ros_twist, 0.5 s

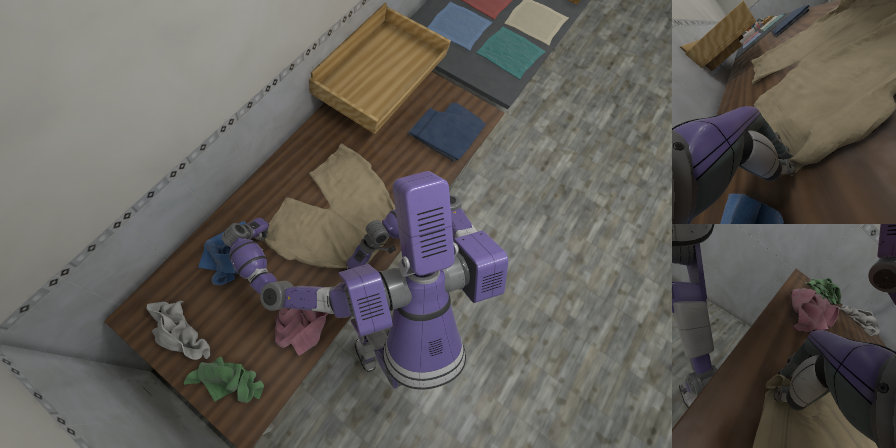R 255 114 17, 0 0 -100, -51 86 0, 0, tips 13 35 124, 22 50 126, 2 51 125, -12 47 122. L 511 446 17, 0 0 -100, -60 80 0, 0, tips 16 -38 125, 21 -51 126, 8 -50 127, -13 -47 122. Base. Camera -182 374 1583, 38 -14 -91, -30 -96 2

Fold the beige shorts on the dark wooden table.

right_twist: {linear: {x: 0.008, y: -0.011, z: 0.043}, angular: {x: 0.00, y: 0.00, z: 0.00}}
right_gripper: {position: 0.000}
right_thumb: {thumb_x: 0.001, thumb_y: 0.003, thumb_z: 0.000}
right_index: {index_x: 0.000, index_y: 0.000, index_z: 0.000}
right_middle: {middle_x: 0.000, middle_y: -0.004, middle_z: 0.000}
right_ring: {ring_x: 0.000, ring_y: 0.000, ring_z: 0.000}
left_twist: {linear: {x: 0.011, y: -0.017, z: 0.074}, angular: {x: 0.00, y: 0.00, z: 0.06}}
left_gripper: {position: 0.000}
left_thumb: {thumb_x: 0.000, thumb_y: 0.000, thumb_z: 0.000}
left_index: {index_x: 0.000, index_y: 0.000, index_z: 0.000}
left_middle: {middle_x: 0.000, middle_y: 0.000, middle_z: 0.000}
left_ring: {ring_x: 0.000, ring_y: 0.000, ring_z: 0.000}
cmd_vel: {linear: {x: 0.000, y: 0.000}, angular: {z: 0.000}}
